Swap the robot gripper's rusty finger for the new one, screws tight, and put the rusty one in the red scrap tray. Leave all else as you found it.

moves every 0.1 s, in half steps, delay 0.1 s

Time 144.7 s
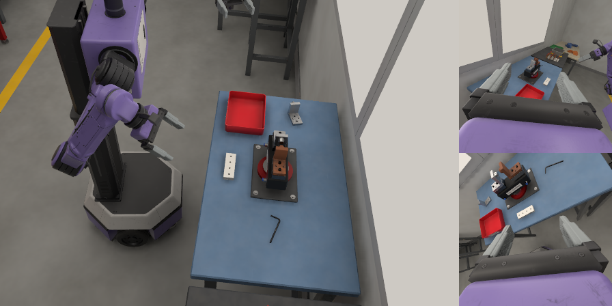C550 R476719443568573506475530408094e393748447 L522693580536507407407498464094e440683686

hold
R500494500 L500494500
R500480500e501480499 L500480500e500480500
R500462500e500462500 L500462500e500462500
R500448500e500448500 L500448500e500448500
R499448501e499448501 L500448500e500446500
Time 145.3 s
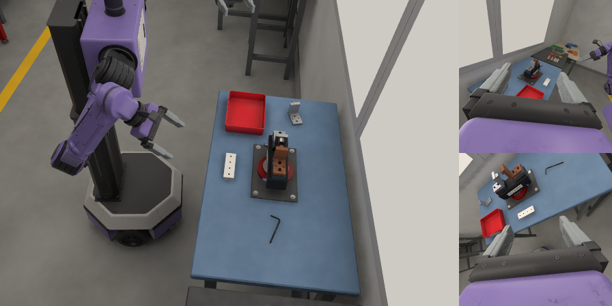C550 R476716443568573506475530408094e393745447 L523690580536507407407498464094e440680686

R499456501e500456503 L500458500e500456500
R500474500e500474503 L500474500
hold
hold
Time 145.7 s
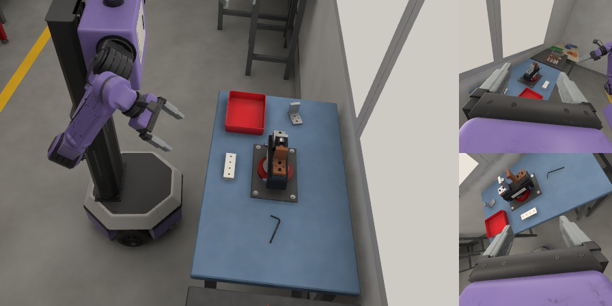C550 R476708443568573506475530408094e393738447 L523683580536507407407498464094e440672686

hold
hold
B500500494
B500500484
B500500470
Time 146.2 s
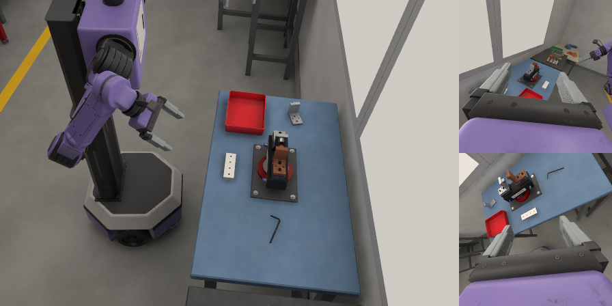C550 R476708443568573505475530408094e392737447 L523682580535507407407498464094e440672686

R499500499 L500500497 B500500459
R497500497 B500500449
L498500496 B500500440
B500500432
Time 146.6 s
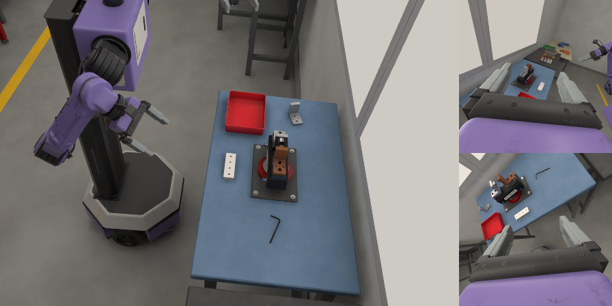C550 R463708436568573498465530411094e380737449 L524682567525507403403498475094e454672681

B500500426
R499500499 B500500421
B500500419
B500500418
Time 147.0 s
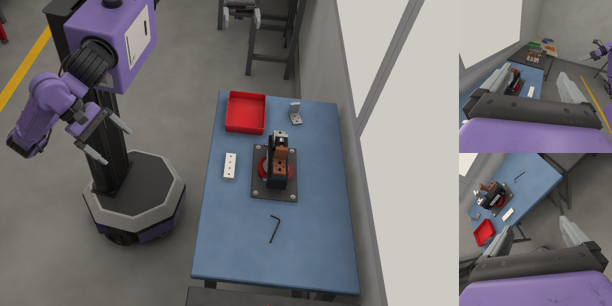C550 R435708426566573484447530421094e357737457 L523682541504507400400498496094e478672668

L500500500 B500500420
L500500500 B500500423
B500500429
B500500435
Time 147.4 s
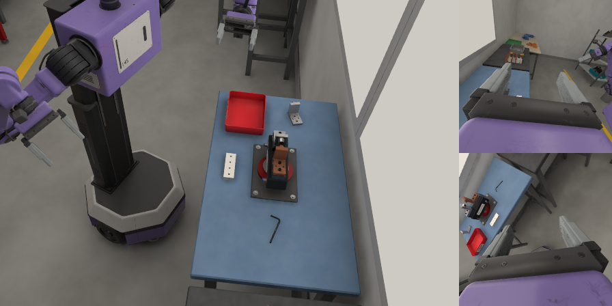C550 R403708422561573469430530435094e335738470 L515682513481507402402498519094e502672647

B500500443
R501500501 B500500453
B500500465
L503500503 B500500476
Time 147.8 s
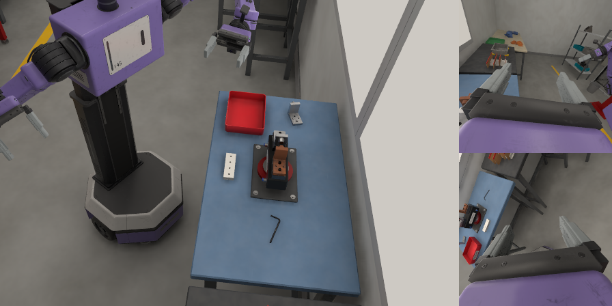C550 R380708424555573459420530448094e321738483 L506682495465507407406498535094e515672629

B500500488
R503500500 L504500504 B505500494
B517500491
R506500497 L503500500 B532499481
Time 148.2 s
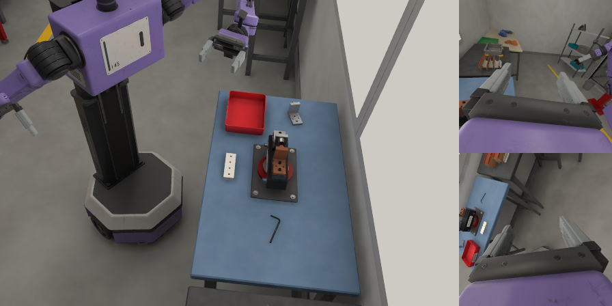C550 R374708425553573456418530452094e318738486 L503682490460507409408498540094e519672624

L507504490 B545499472
B555498467
R503502494 B560498465
B560498464
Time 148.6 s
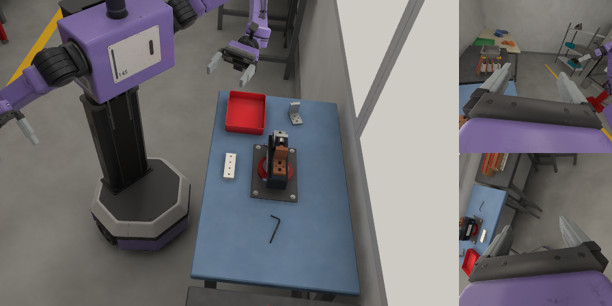C550 R377708416549573453414530458094e325738481 L511682471454507412411498546094e535672603

B556498468
B547499472
B535499480
B519500489
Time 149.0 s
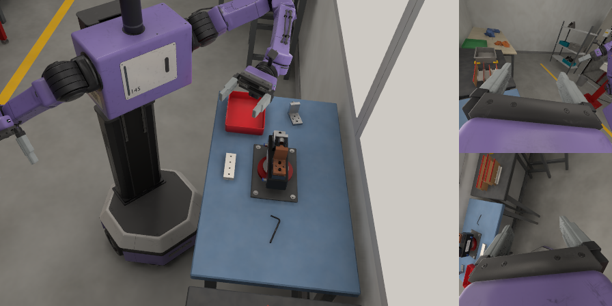C550 R380708402544573448411530467094e334737473 L519683444445507417416498555094e556672574

R496498507 L496496510
hold
hold
L500500500
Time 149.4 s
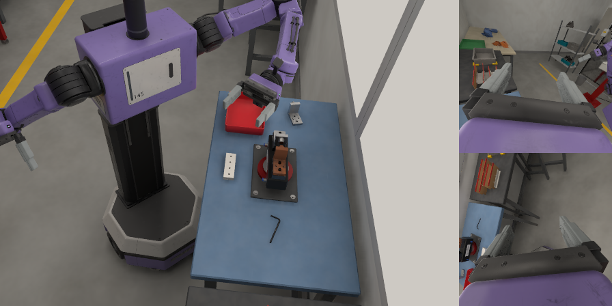C550 R380708400543573447410530468094e336737471 L520682440444507418417498556094e560672568

hold
hold
hold
hold
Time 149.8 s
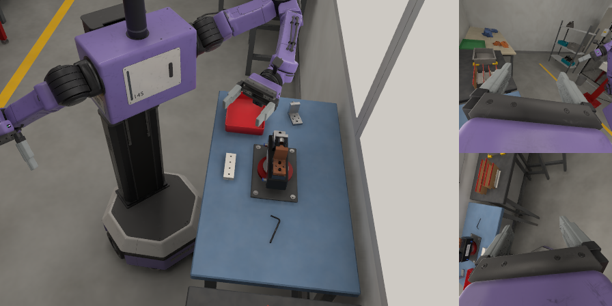C550 R381708399543573447410530468094e336738471 L520683439444507418417498556094e560672568

hold
R501500499
hold
hold
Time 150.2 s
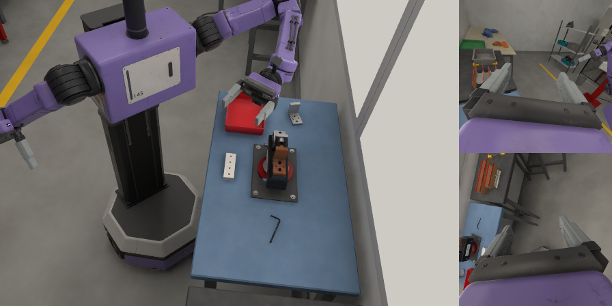C550 R380708400543573447410530468094e336738471 L520682440444507418417498556094e560672568

hold
L504498496499498499500
L516498485497494497500
L534496469496486496500
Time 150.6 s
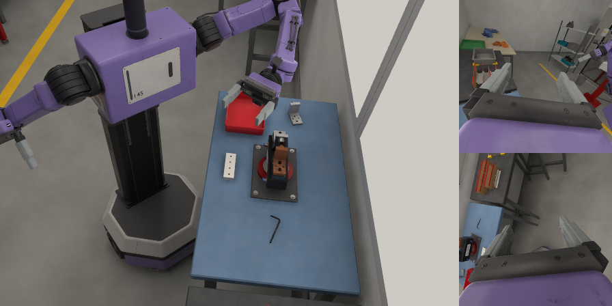C550 R380708400543573447410530468094e336737471 L520682440444507418417499556094e560672568

L553496451494478492500
L574496432492468488500e504488463
L592498419492460482500e505486453
L610504408495454476500e506490443
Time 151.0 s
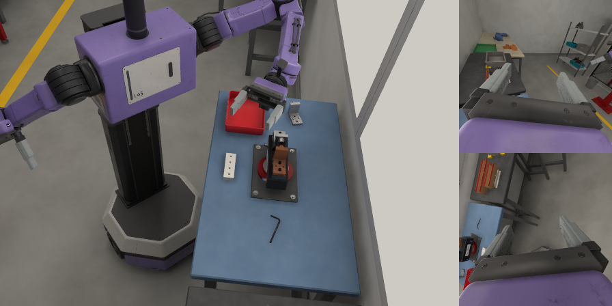C550 R380708400543573447410530468094e336737471 L527682432453506412412504547094e560671564

L621516402500450473500e506496433
L629530398508446470500
L628550403518446468500e507512415
L624570410529448467500e505520411
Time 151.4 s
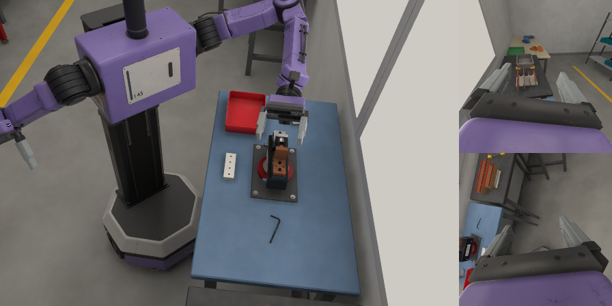C550 R380708400543573447410530468094e336738471 L546683416480510403404518522094e561669553

L609592421540454471500e502530405
L589612432550462475500e499540402
L562632446558474480500e495548404
L532648462565486488500e489550404
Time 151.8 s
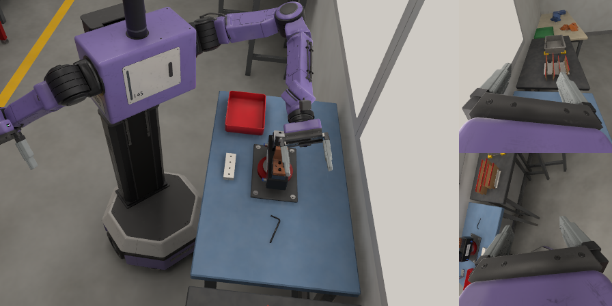C550 R380708400543573447410530468094e336738471 L566697402510530405406533500094e561673537

L507662480569498498500e486556412
L486670495568508508500e483562420
L468668512566516516500e482566430
L453656519558522523500e481566440
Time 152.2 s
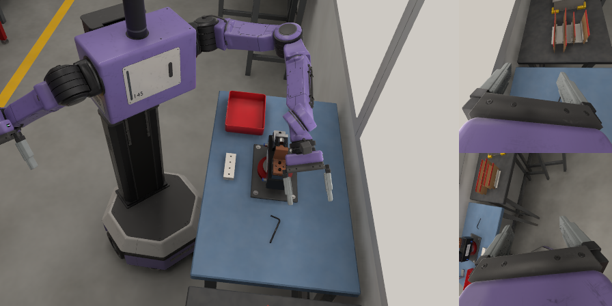C550 R380708400543573447410530468094e336738471 L569723396516563424407535510094e559682522

L442638526549526526500e482566451
L439618529540526528500e484562461
L445596528531524528500
L454572524521520524500
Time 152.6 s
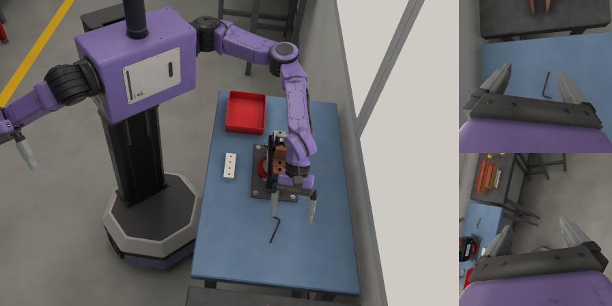C550 R380708400543573447410530468094e336737471 L561748400497584446406516531094e556694513

L465548517515516519500
L479528511
hold
L497504503
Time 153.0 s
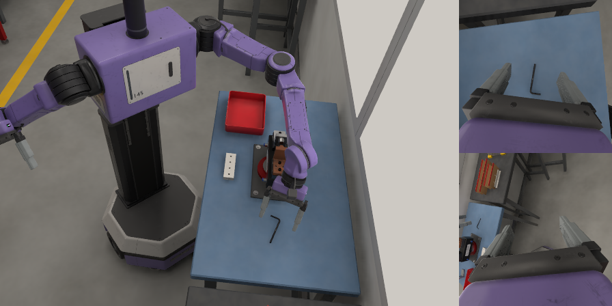C550 R381708400543573447410530468094e336737471 L554758403481588457409501541094e554699510

hold
hold
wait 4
L500510500500500500460
L501522501500500500460
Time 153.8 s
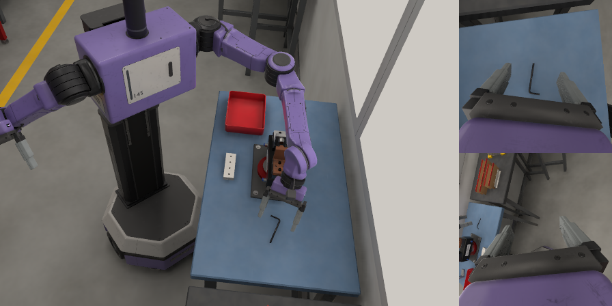C550 R380708400543573447410530468094e336737471 L554759404481588457409500541094e554699510

L503542500501500501460
L506556500499500501465
L504566501
L504568501
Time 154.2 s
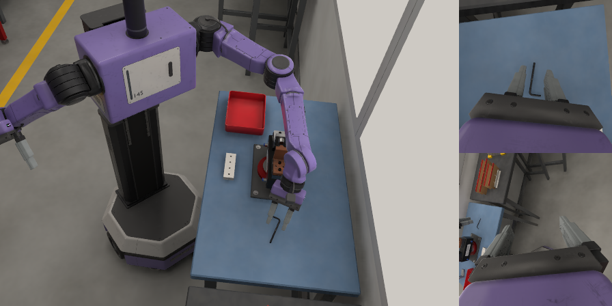C550 R380708400543573447410530468094e336737471 L554764404480588458409500542026e554702509

L501560501500500500500
L503548500
L500532500
L501520501
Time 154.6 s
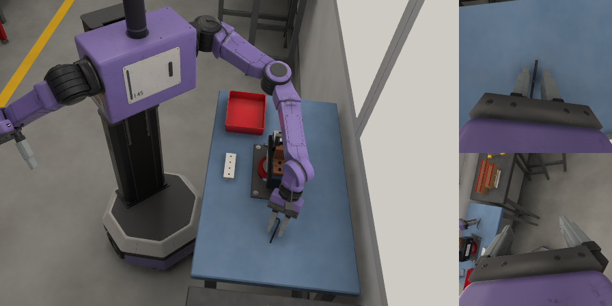C550 R380708400543573447410530468094e336737471 L555775404480588457409500542026e552708508

L500510500
hold
hold
hold
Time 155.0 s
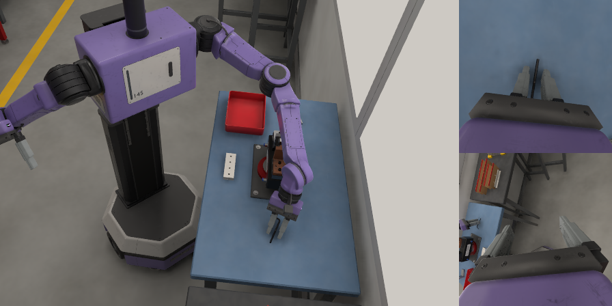C550 R380708400543573447410530468094e336737471 L555777404480588457409500542026e552709508

L500500500500500500474
hold
hold
hold
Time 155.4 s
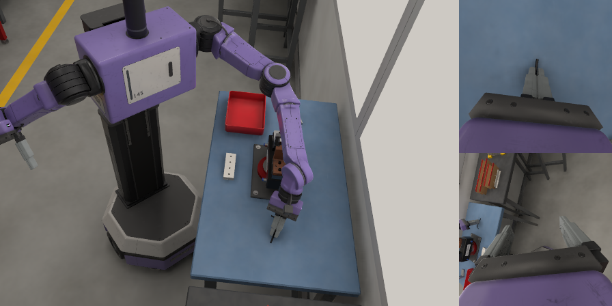C550 R380708400543573447410530468094e336737471 L555777404480588457409500542005e552709508

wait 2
R510500495505506494500 L500492500500498500500
R525500490512512489460 L497480500501496501500
R550500480523522478460 L494462500500488506500
R574498472534530469460 L487448502501476511500
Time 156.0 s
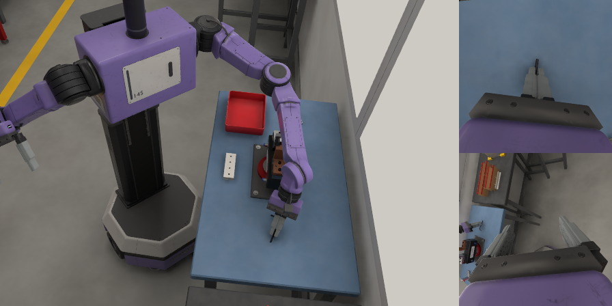C550 R383708399544574448410535473077e336737470 L555776404481588457408499540005e552708508

R597498467543540461469 L480436504500456518500
R617496466550546456500 L471428506501438525500
R630498469551548455500 L462426506502422534500
R636496475552548458500 L455428508501412541500
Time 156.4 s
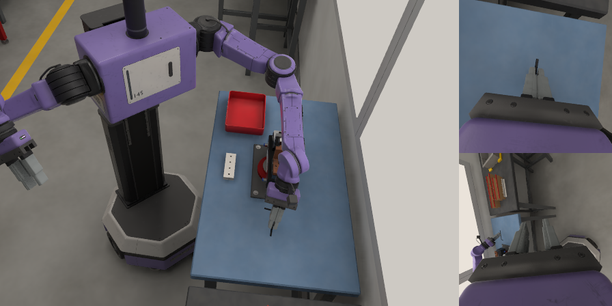C550 R399708393550575457418557505031e331727462 L551765404483586452402489514005e556703512

R639498486550546462500 L452430508498408547500
R640496494551544465500 L451430510495406550500e519478536
R640496506551544465500 L452428508494406551500e516484530
R641496514551544465500 L451428510494408554500
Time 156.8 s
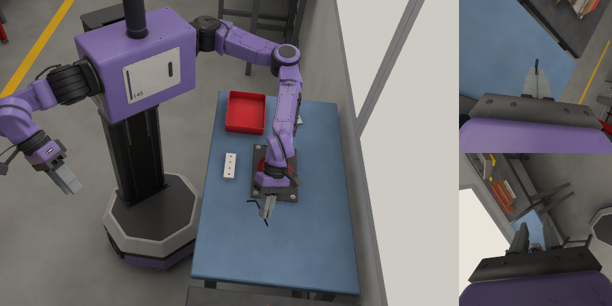C550 R422707390556576465438565544031e331713447 L543753406489582443414464464005e560698519

R640496521552544466500 L452428508492410557500
R639496528555544469500 L451430510489412560500
R638496535557544470500 L452428508488412562500
R638494538559544470500 L452428508488414564500
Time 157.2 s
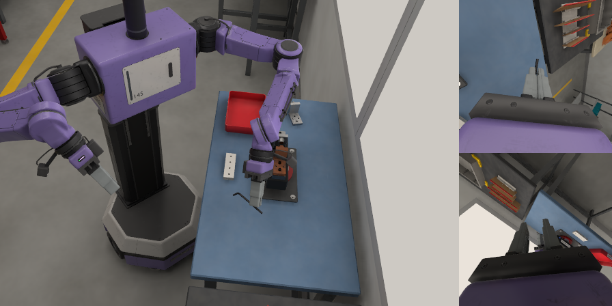C550 R446707394561574474466555576031e337701432 L535740407496575435459439432005e561696523

R638494541562546470500 L452428508486416566500
R637494543566548471500 L452432508484420566500
R637494543571548472500 L457438509483428560500e501512499
R637494543572548474500 L464446508484440553500
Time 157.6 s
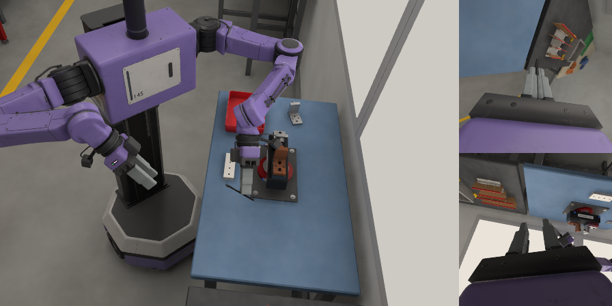C550 R469706400567572483497526596031e349689420 L527728409502569428519429433005e562695524

R637496543574548475500 L473458506487456542500
R634498540574548478500 L482472502492470530500
R621504533566540481500 L490486502495482517500
R605506524553532486500
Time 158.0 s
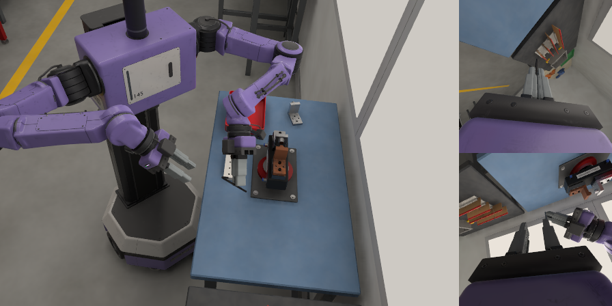C550 R492706407573568493525483595031e366678411 L522721410505564424551433447005e562697524

R577510516536522490500e564488483
R551512509521514492500
R526508504510506495500
hold
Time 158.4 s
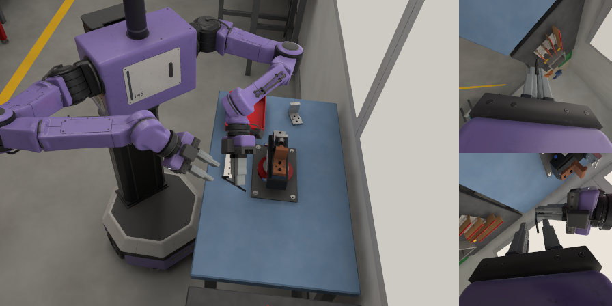C550 R505708409576565497535462586031e378675408 L522721410506564423554433448005e561697523

hold
hold
hold
R511506499
R523516499499500499500
